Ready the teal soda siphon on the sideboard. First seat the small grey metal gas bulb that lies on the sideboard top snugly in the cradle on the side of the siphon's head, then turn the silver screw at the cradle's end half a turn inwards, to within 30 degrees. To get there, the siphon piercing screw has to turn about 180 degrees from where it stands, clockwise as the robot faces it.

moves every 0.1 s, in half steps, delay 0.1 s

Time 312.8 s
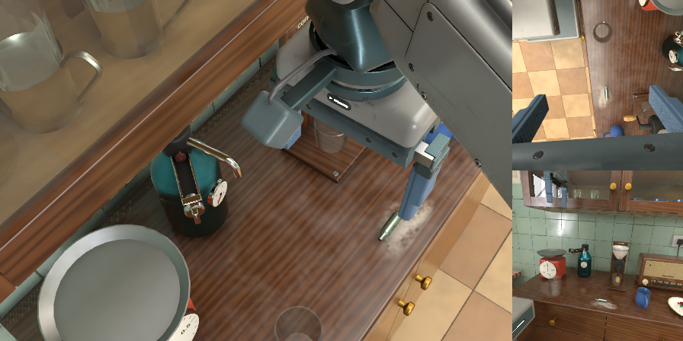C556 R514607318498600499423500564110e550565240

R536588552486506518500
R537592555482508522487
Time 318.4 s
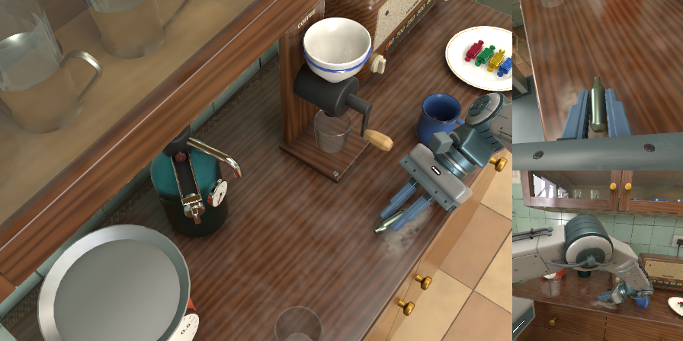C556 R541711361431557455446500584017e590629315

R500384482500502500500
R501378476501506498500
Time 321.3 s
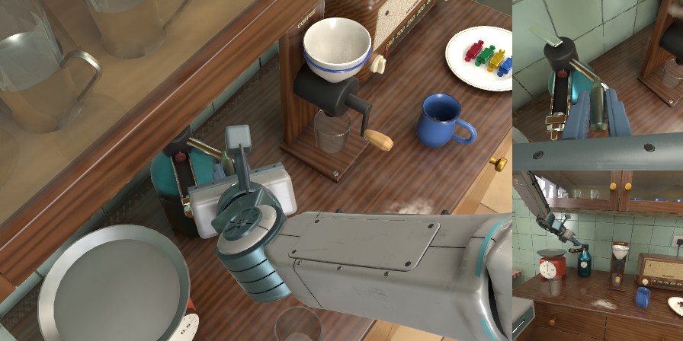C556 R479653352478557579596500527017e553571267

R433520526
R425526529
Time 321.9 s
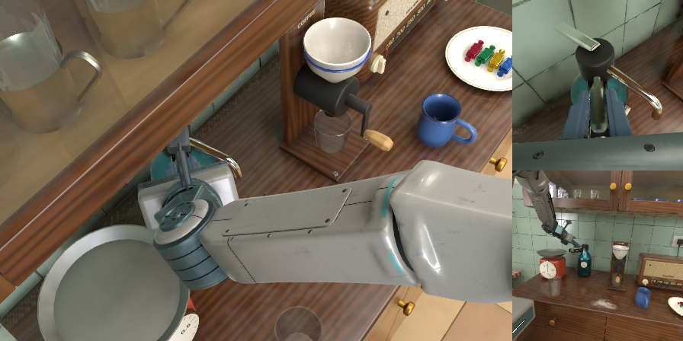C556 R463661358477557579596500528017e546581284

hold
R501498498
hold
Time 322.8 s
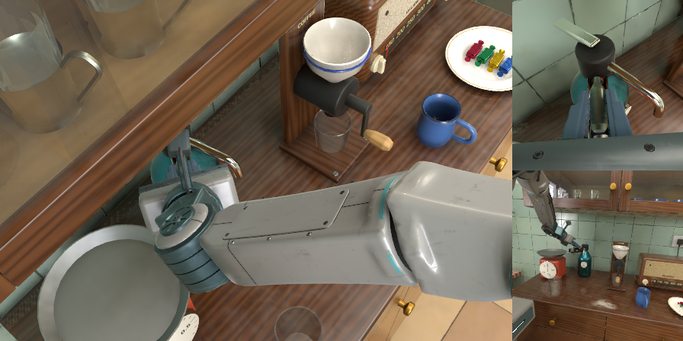C556 R463662358478558579596500527017e545582284

R500506500500500500512
R503502499500500500500
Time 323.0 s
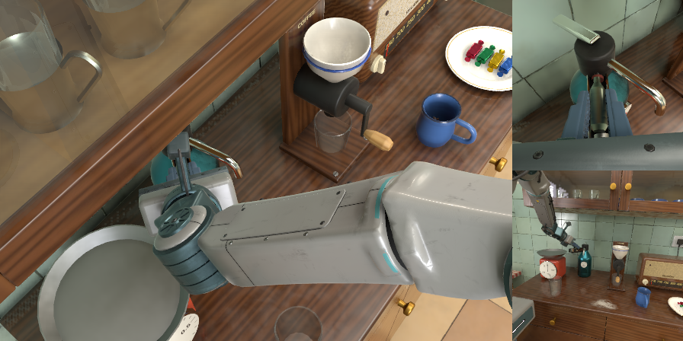C556 R463663358478558579596500527017e545582285

hold
hold
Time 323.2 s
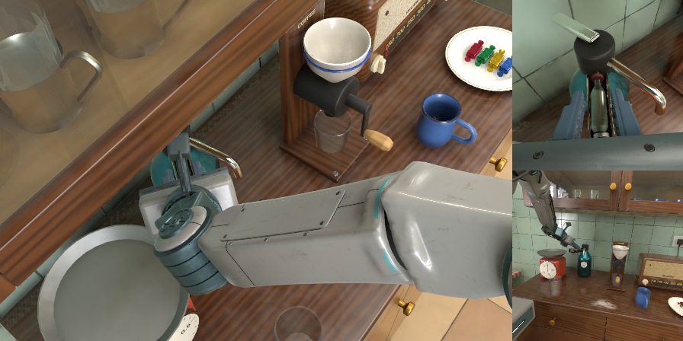C556 R463663358478558579596500527029e545582285

hold
hold
R506502479496500500511
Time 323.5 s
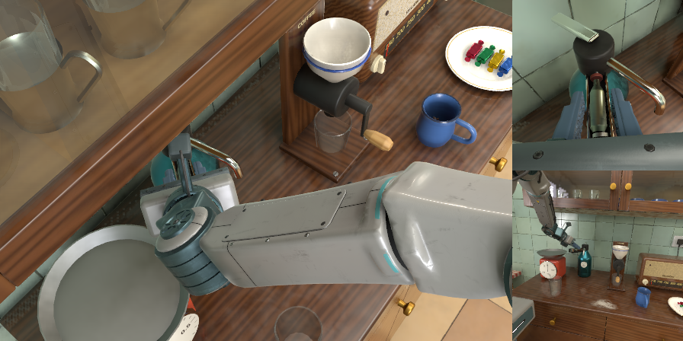C556 R464663358478558579596500527029e545582285

R513504457490500497500
R518512435480500494500
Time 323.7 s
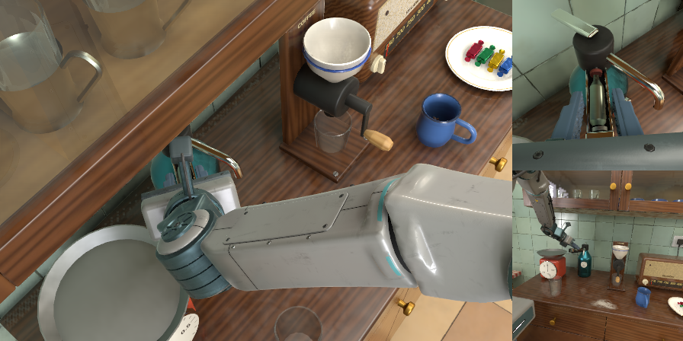C556 R465664354479560577596500527040e546580282

R519522427477500493500
R518522442482500495500e513488484
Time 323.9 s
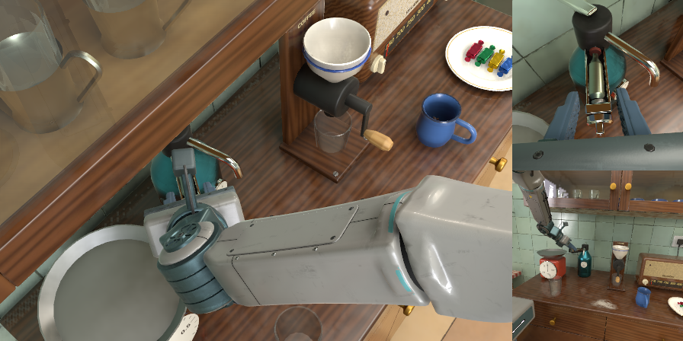C556 R467666346480567571596500527040e547578278

R512516463490500497500e508494493
R506510483495500497500
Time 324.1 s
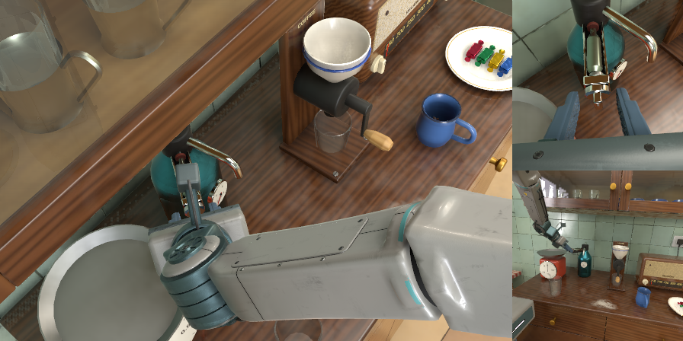C556 R468668341481570569596500527040e548577278

hold
hold
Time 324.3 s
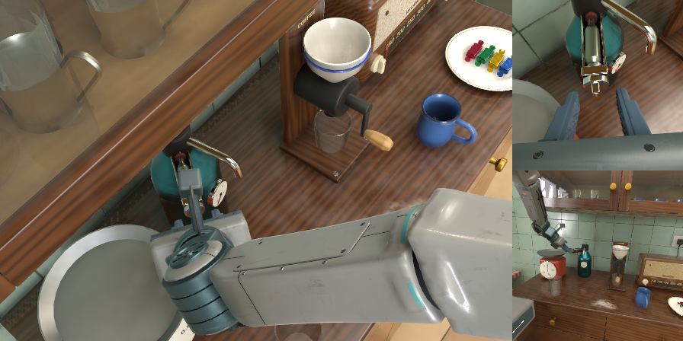C556 R468668341481571568596499527040e548577277

R500498500500500500493
hold
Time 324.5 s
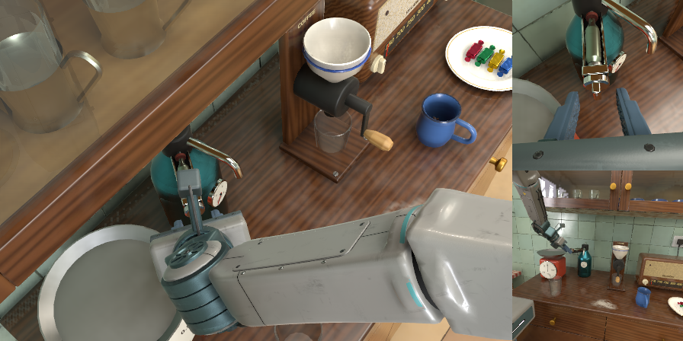C556 R468668341481571568596499527033e548577278

R500500500
hold
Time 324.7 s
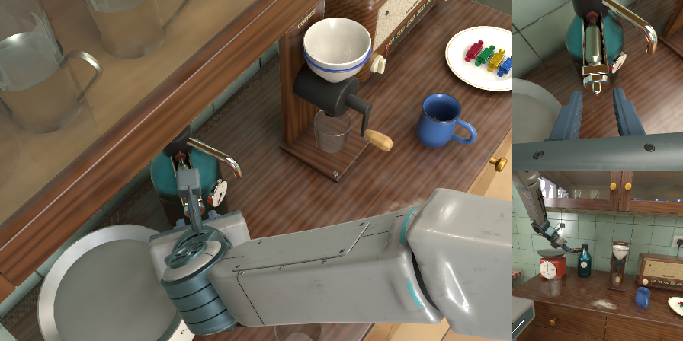C556 R468668341481571568596499527033e548577277

hold
R500500500500500500467
hold
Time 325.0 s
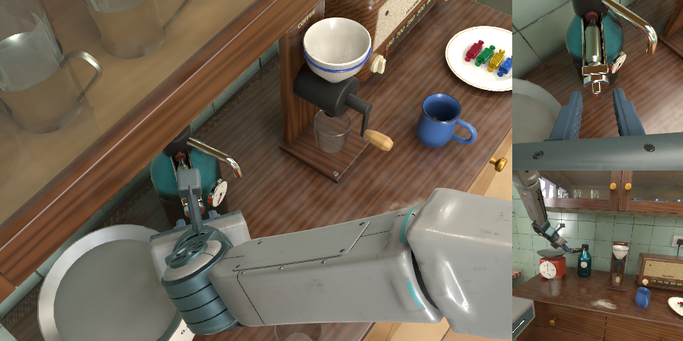C556 R468668341481571568596499527008e548577278

hold
R502498501500500500500
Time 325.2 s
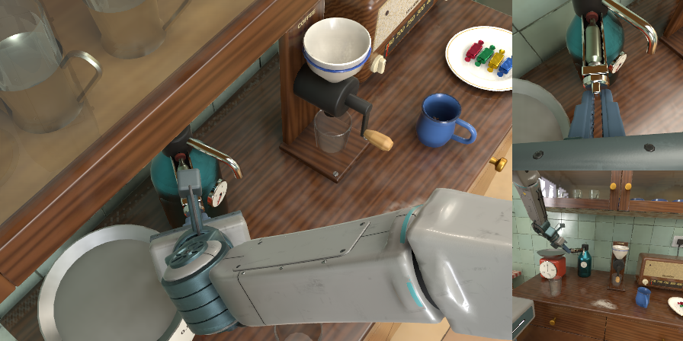C556 R468668341481571568596500527008e548577278

hold
hold
hold
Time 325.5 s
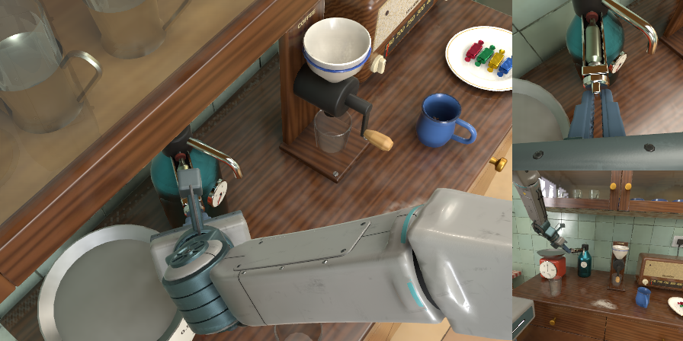C556 R468668341481571568596500527008e548577277

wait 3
R500498500495500513500
R500498500492500529500
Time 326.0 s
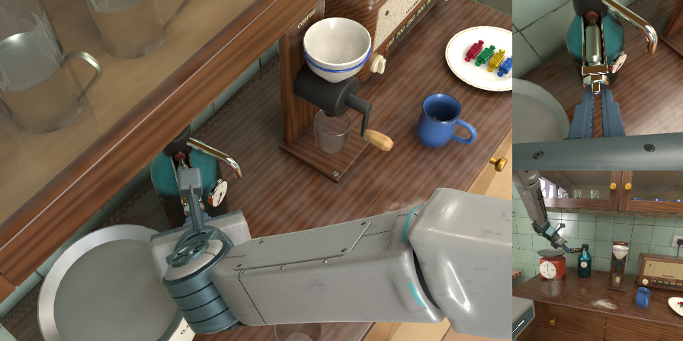C556 R468668341478571567596503527008e549577277

R497496501489502548500
R496496500484502562500e563506512
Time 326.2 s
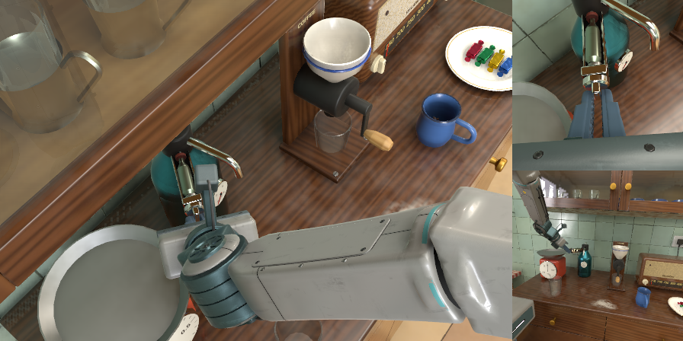C556 R468668341467569564594520527008e553576276

R498498499481502569500
R500498500480500570500
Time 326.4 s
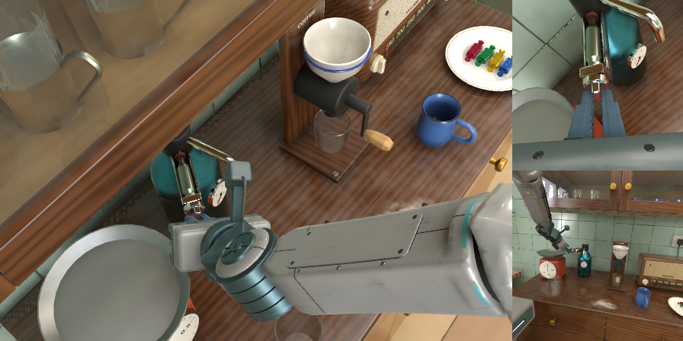C556 R468668340450563559586544525008e563579280

R497498501480500566500
R495496504482502562500
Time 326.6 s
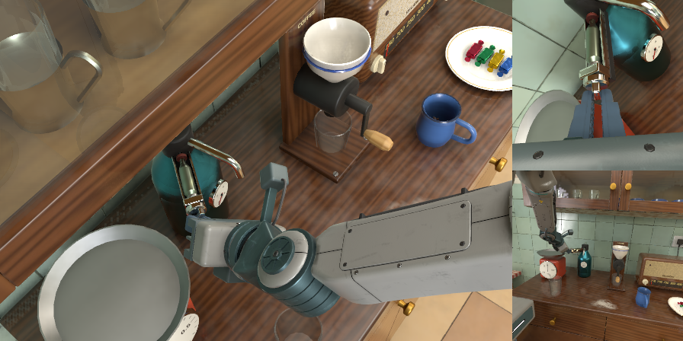C556 R468668340436553555573565521008e579591293

R495496504482502558500
R497496505482502558500e594680575
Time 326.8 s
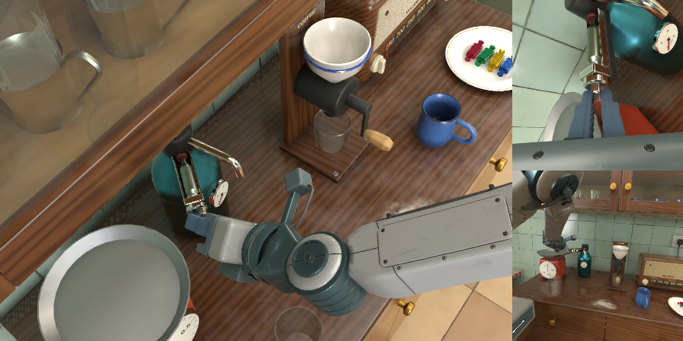C556 R467668340426542552557581516008e591608303

R498496504483502559500
R498496504483502559500
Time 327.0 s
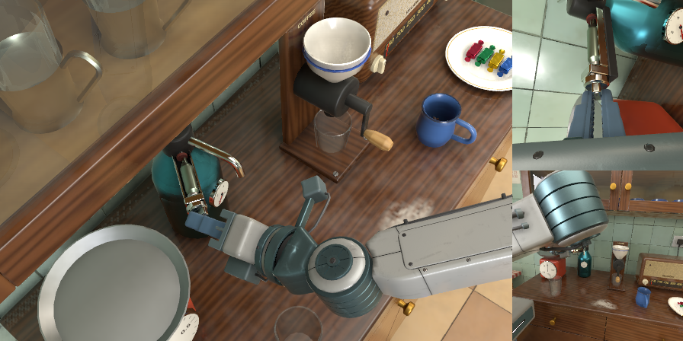C556 R467667340418528550538592511008e600629309

R499496506483502556500
R500496504484502548500
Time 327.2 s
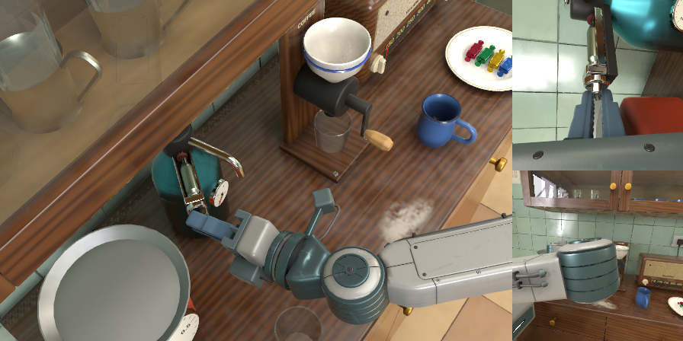C556 R467667340414513549518598505008e605651312

R500498504488502537500e505660494
R500500504493502523500
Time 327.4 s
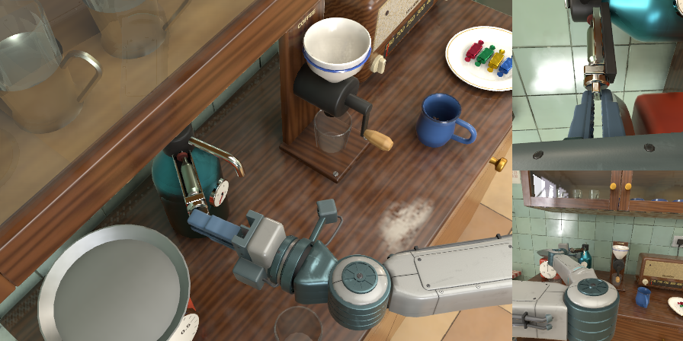C556 R467666340413502548502600500008e606668312

R500502504497502510525
R500502504
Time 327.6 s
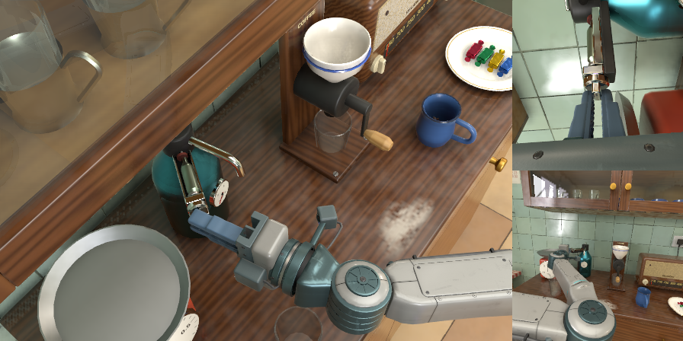C556 R467666340413500548500600500010e606674311

hold
hold
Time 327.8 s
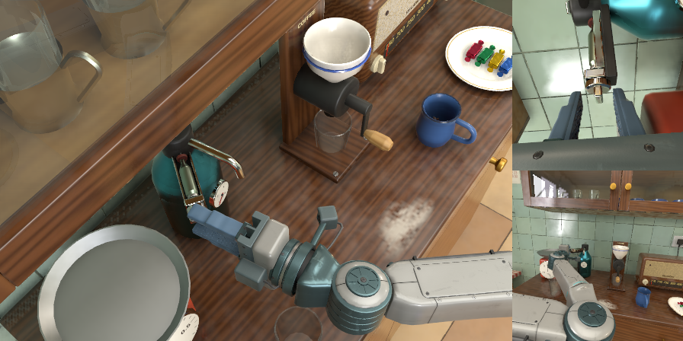C556 R467667341413500549500600500033e606674311

R498500499500500500507
R501500498504500488500e500470504
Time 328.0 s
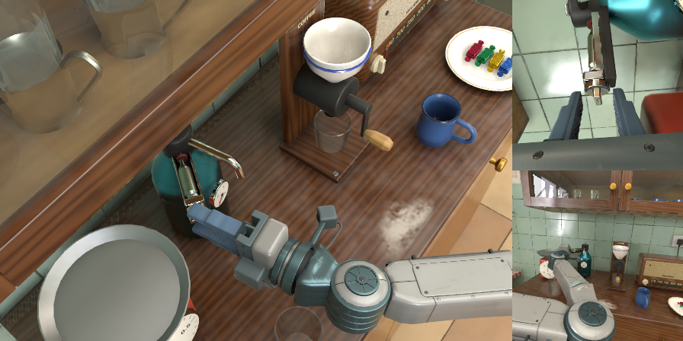C556 R467667340413500549500600500040e606675311

R500502500507500472500e500434509
R499502497514500451500
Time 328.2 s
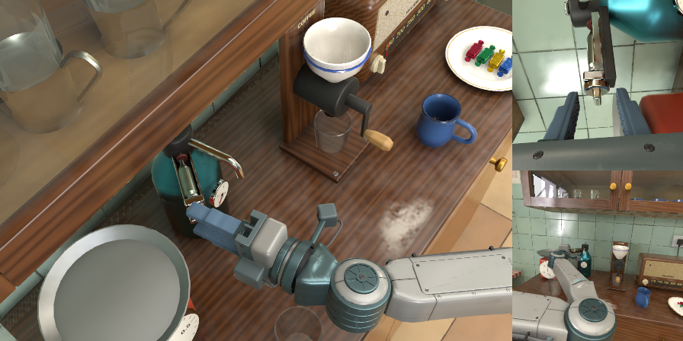C556 R467667341413507549510600503040e606668312

R500504500518500430500e475326510
R501504498520500421500e454336501
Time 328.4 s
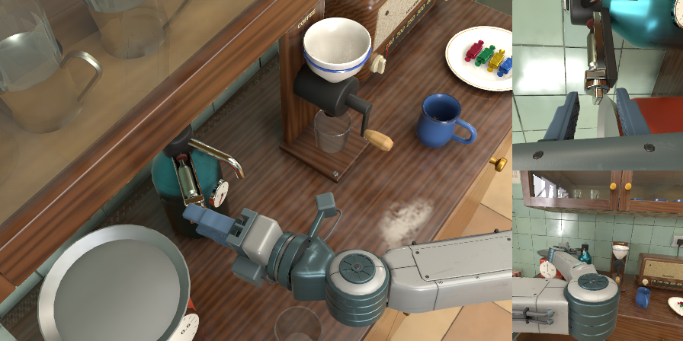C556 R467667341417524551533594509040e604649313

R501506498520498421500e439340491
R501506498520498421500
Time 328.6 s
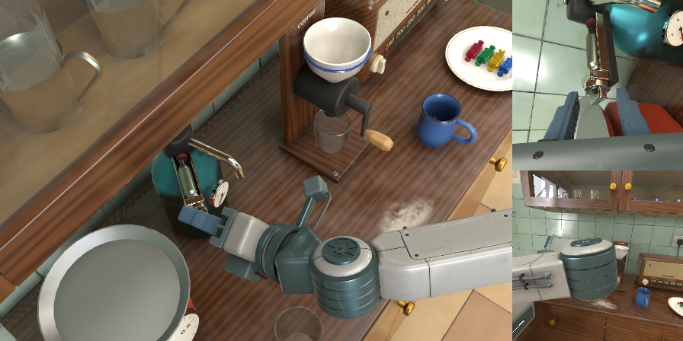C556 R467668341430547554564574518040e597632312

R504506497520500421500e398320457
R504504497523500420500
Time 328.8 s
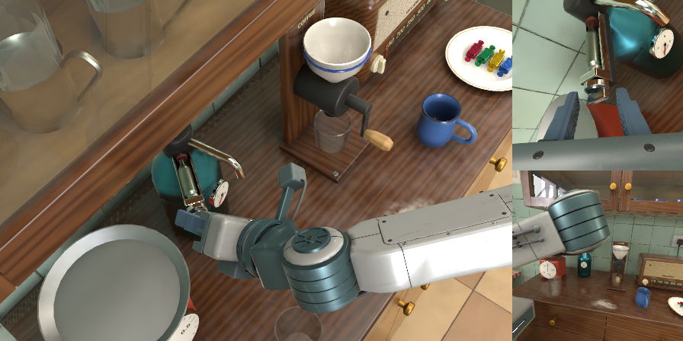C556 R467668341442558557579557522040e587613308

R504502500521500419500e378384453
R504500500519500427500
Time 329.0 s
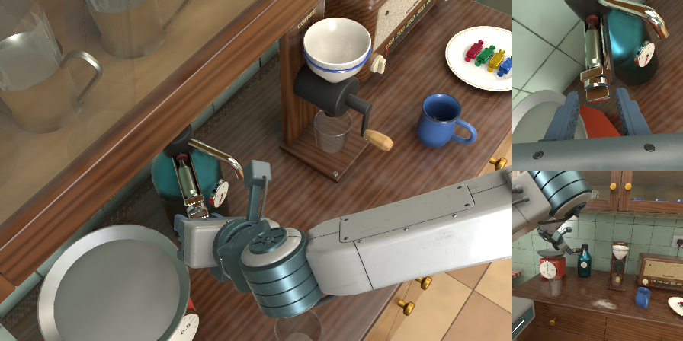C556 R468668341460567562592530526040e574600303

R504500500515500445500
R504500500509502464500
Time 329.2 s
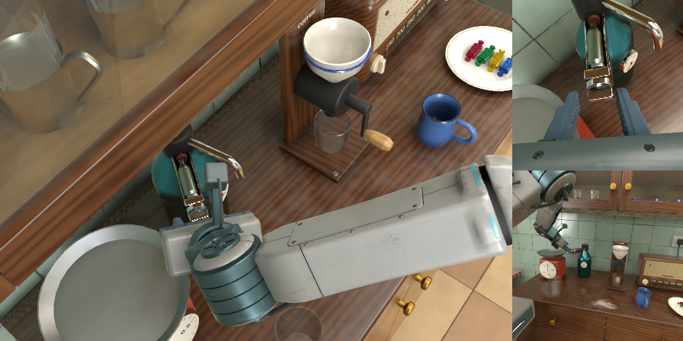C556 R468668341475571566596507528040e565594300

R503500499504502484500
R500500500500500496460
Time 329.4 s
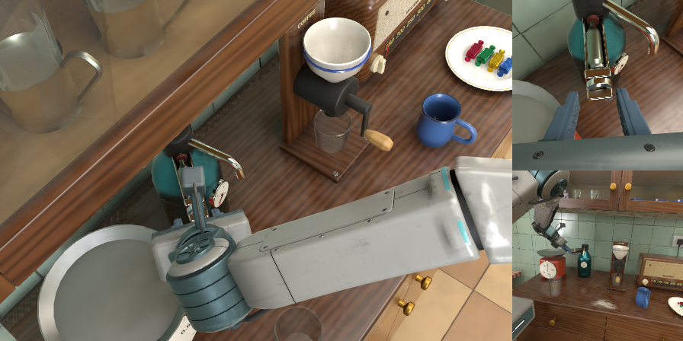C556 R468668341481571568596500527040e561593299

R502500501500500500500
hold
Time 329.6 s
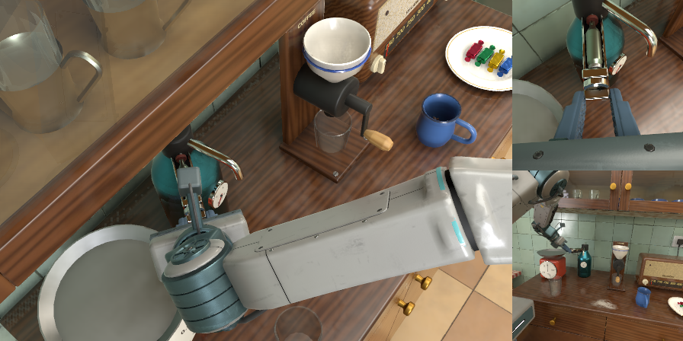C556 R468668341481571568596500527026e561593299

hold
R500500500500500504500
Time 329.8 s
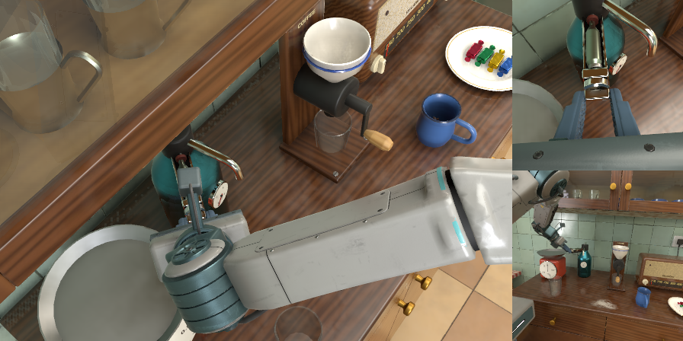C556 R468668341481571568596500527026e561593299

R500500500495500518500
R499500502492500534500
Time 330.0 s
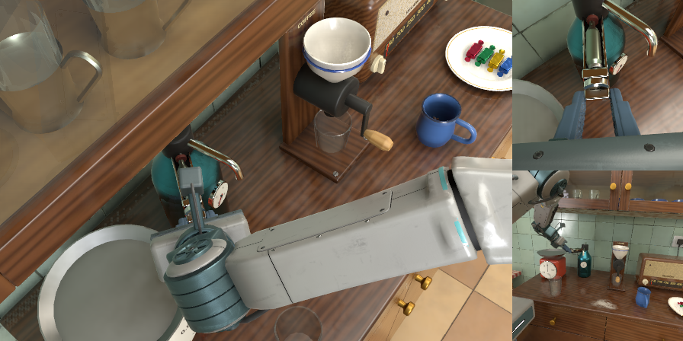C556 R468668341477571567596505527026e563594299

R497500501487500552500e579540522
R497500501482502565500
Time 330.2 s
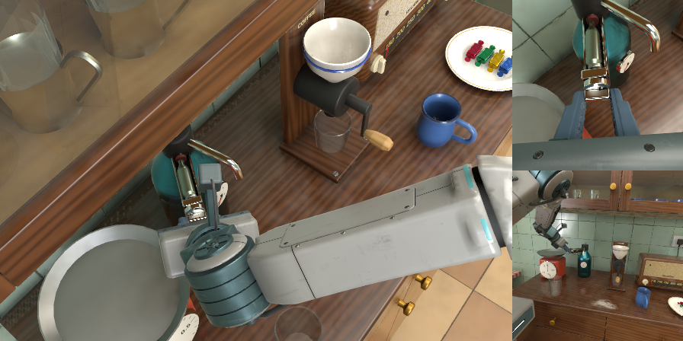C556 R468668340465569563594523527026e571597301

R497498501480502570500e606590538
R499498502480500570500
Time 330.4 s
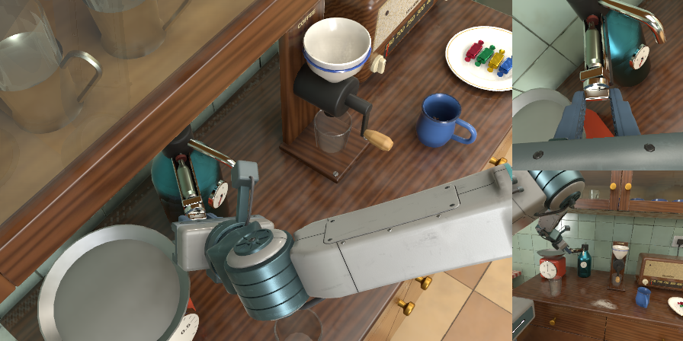C556 R468668340448562559584548524026e582606305

R496498503479502572500
R496496503479502572500
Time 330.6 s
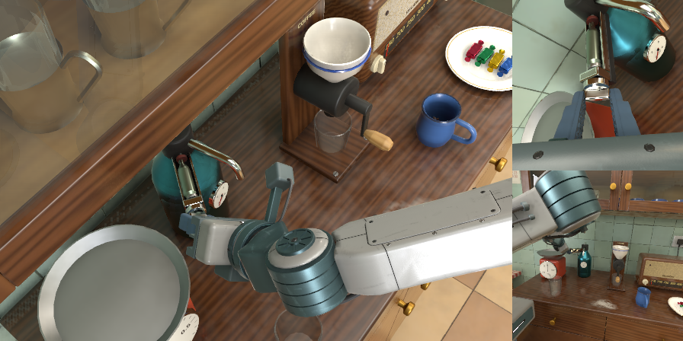C556 R467668340433550554568570520027e593621310

R498496504478502570500
R498494504479500568500
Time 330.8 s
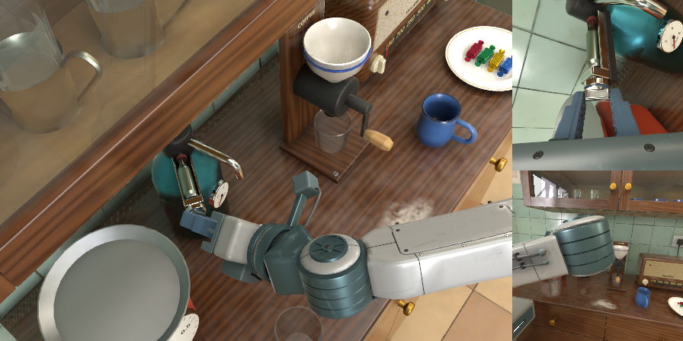C556 R467667340422535551548586514026e601642313

R498496504480500566500
R498496504481502560500
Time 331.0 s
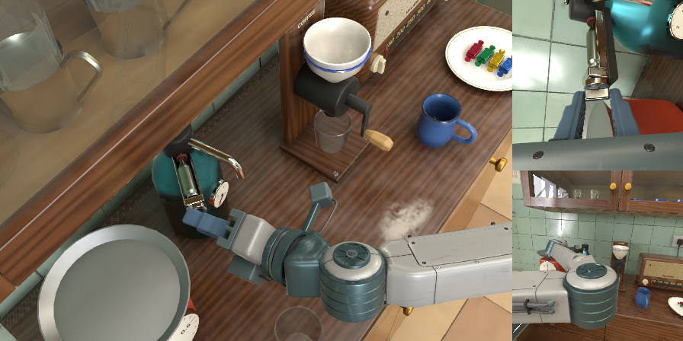C556 R467667340415519549526596508026e604665313

R498498504485502546500
R498498504490500533500
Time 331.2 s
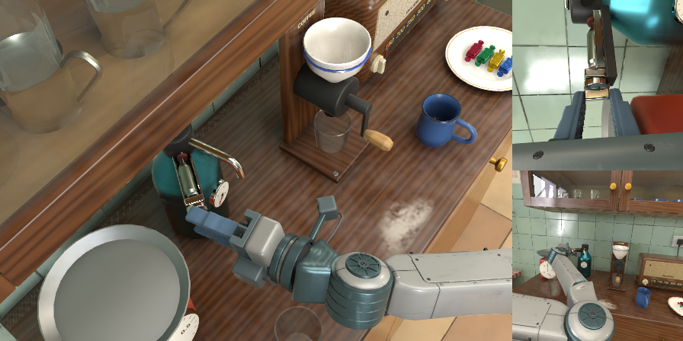C556 R467667340413506549508600502026e604684310

R501500503494500517500
hold
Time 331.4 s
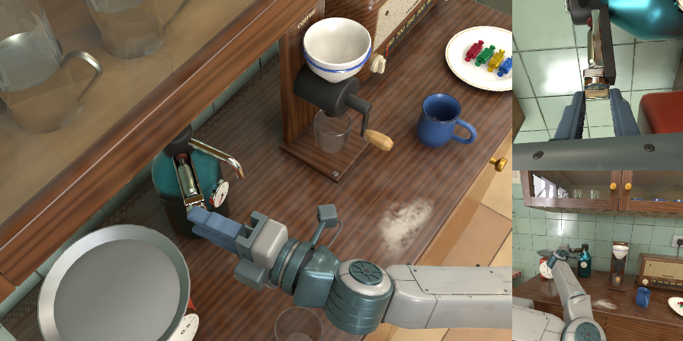C556 R467666340413500549501600500026e603691308

hold
R498500504500502500519
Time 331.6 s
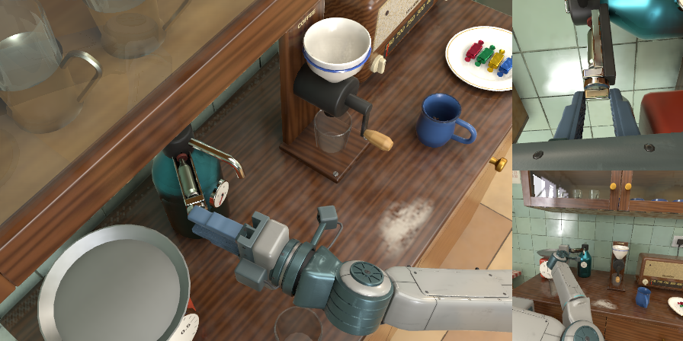C556 R467667340413500548500600500026e603691308

hold
R499500502
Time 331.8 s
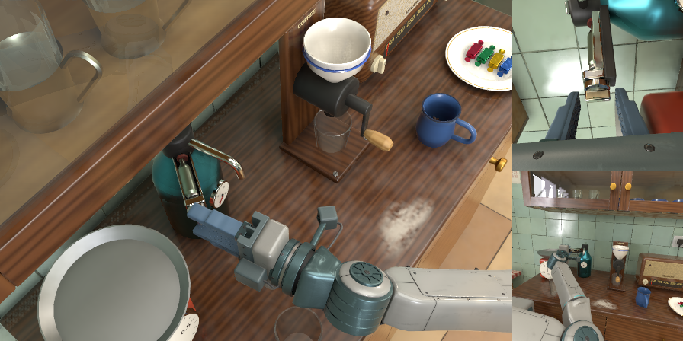C556 R467667340413500549500600500045e602691308

hold
R506498496500500500505
